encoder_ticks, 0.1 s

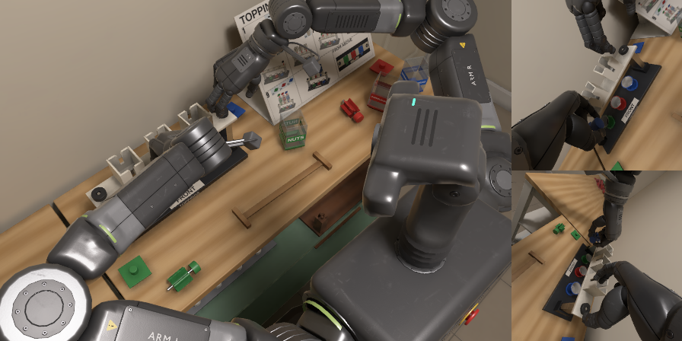R joints 120 36 -95 95 117 -57 -34, 505 -42 229, 27 1 -96, 5 100 2, 66, tips 15 6 124, 24 87 126, 7 88 126, -10 41 66, -21 39 60. L joints 134 41 -109 123 78 -75 61, 456 144 192, 8 25 -96, -96 29 0, 8, tips 15 -31 124, 15 -65 125, 7 -45 63, -10 -43 55, -22 -42 51. Torso joints 229. Base. Camera -15 331 905, 43 -36 -83, -65 -76 -1
3408,2454,970,3129,3374,1398,1660,66,15,6,124,24,87,126,7,88,126,-10,41,66,-21,39,60,3578,2514,802,3445,2934,1194,2741,8,15,-31,124,15,-65,125,7,-45,63,-10,-43,55,-22,-42,51,229,0,0,2048

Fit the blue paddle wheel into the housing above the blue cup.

3405,2571,966,3208,3375,1380,1632,67,15,5,124,24,87,126,7,87,126,-10,41,66,-22,39,59,3579,2508,838,3393,2987,1251,2588,0,19,-63,109,21,-33,111,6,-44,63,-10,-44,55,-21,-42,52,229,0,0,2048
